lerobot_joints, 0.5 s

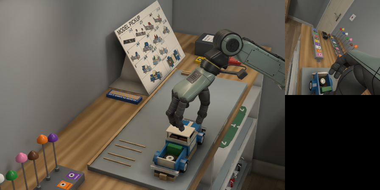R joints -43 0 123 12 -85 -16, 376 361 183, 2 4 -100, 47 88 4, 49, tips 19 23 149, 31 90 150, 8 90 149, -13 48 80. Torso joints 771. Camera -189 1365 937, 51 -70 -50, -81 -59 -2
{"j1.pos": -43.0, "j2.pos": -0.4, "j3.pos": 122.5, "j4.pos": 12.0, "j5.pos": -84.6, "j6.pos": -15.9, "grip.pos": 42, "thumb_x.pos": 19.4, "thumb_y.pos": 22.5, "thumb_z.pos": 148.5, "index_x.pos": 30.7, "index_y.pos": 90.1, "index_z.pos": 149.6, "middle_x.pos": 7.9, "middle_y.pos": 90.4, "middle_z.pos": 149.4, "ring_x.pos": -13.4, "ring_y.pos": 48.4, "ring_z.pos": 79.6, "t1.pos": 771.4}

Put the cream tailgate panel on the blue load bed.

{"j1.pos": -48.1, "j2.pos": -4.2, "j3.pos": 133.3, "j4.pos": -4.4, "j5.pos": -92.4, "j6.pos": 6.0, "grip.pos": 43, "thumb_x.pos": 19.6, "thumb_y.pos": 22.5, "thumb_z.pos": 148.5, "index_x.pos": 30.6, "index_y.pos": 89.7, "index_z.pos": 149.6, "middle_x.pos": 7.9, "middle_y.pos": 90.9, "middle_z.pos": 149.4, "ring_x.pos": -13.4, "ring_y.pos": 48.3, "ring_z.pos": 79.1, "t1.pos": 771.4}
